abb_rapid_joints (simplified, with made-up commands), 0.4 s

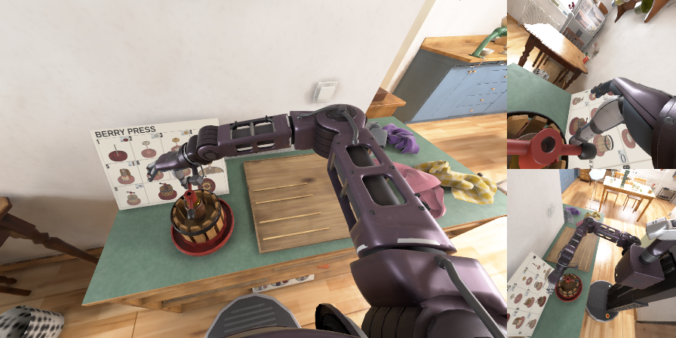R joints 94 18 -101 99 80 -26 15, 472 164 1008, 8 29 -95, 27 92 30, 81, tips 15 -8 104, 20 89 104, 5 89 105, -8 33 55, -18 33 50. Torso joints 668. Base. Camera 130 -15 1389, 67 -13 -74, -19 -98 0
MoveAbsJ [94.0,17.6,-101.2,98.8,79.7,-25.7,15.4], v10, fine, tool0;
g_MoveTo 80.6;
Set_thumb [14.6,-8.4,104.0];
Set_index [20.3,89.3,104.3];
Set_middle [5.2,89.4,105.1];
Set_ring [-7.8,33.1,55.0];
Set_little [-17.8,32.7,50.0];
Set_torso [668.3];
Set_base [0.0,0.0,0.0];

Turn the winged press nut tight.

MoveAbsJ [93.1,29.0,-99.6,117.8,63.5,-30.2,30.8], v200, fine, tool0;
Set_thumb [10.8,-10.0,102.5];
Set_index [20.3,89.4,104.5];
Set_middle [5.2,90.0,105.8];
Set_ring [-8.0,33.4,54.4];
Set_little [-17.7,32.7,50.0];
Set_torso [665.1];
Set_base [0.0,-0.1,0.0];
